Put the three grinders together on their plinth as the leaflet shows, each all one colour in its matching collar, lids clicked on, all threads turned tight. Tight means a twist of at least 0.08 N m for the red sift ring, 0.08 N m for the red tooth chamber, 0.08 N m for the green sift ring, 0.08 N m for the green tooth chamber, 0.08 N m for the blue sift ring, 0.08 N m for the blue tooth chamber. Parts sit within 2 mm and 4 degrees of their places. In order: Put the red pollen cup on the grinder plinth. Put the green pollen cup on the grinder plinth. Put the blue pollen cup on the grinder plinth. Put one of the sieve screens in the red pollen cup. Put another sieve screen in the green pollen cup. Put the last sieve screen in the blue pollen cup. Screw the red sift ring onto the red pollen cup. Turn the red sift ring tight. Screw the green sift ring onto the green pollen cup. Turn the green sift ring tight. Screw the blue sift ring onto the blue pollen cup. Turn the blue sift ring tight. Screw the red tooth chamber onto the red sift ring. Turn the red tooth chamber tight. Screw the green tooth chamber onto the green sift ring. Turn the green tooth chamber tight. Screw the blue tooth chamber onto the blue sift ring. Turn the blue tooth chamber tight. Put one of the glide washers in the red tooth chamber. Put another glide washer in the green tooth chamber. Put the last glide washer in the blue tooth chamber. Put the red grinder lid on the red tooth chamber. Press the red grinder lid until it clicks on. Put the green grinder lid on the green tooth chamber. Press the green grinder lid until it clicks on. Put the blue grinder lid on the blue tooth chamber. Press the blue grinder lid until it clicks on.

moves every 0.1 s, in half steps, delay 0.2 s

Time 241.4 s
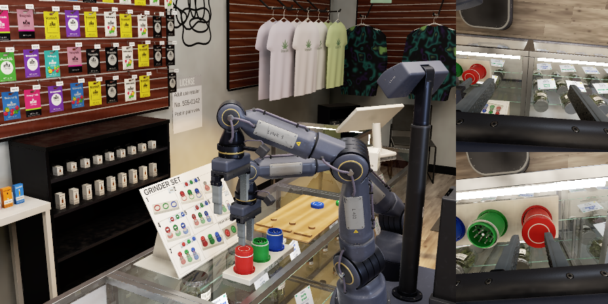C512 R514649625500600500445500417043e590591642 L502599562500600500444500417110e575568559

R581498611
R584500615
R585500616e573454556
R585498616e573460556
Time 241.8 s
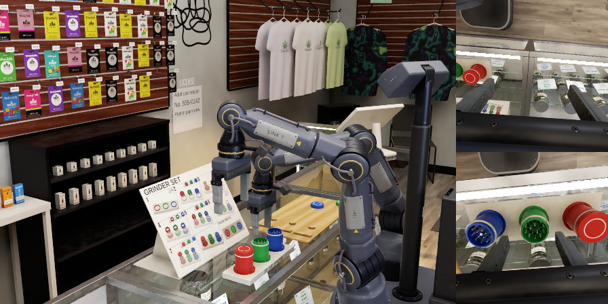C512 R529648646500600500445500417068e604576652 L502599562500600500444500417110e575568559

R584498615e570468557
R585498618e569474559
R585500618
R584500615
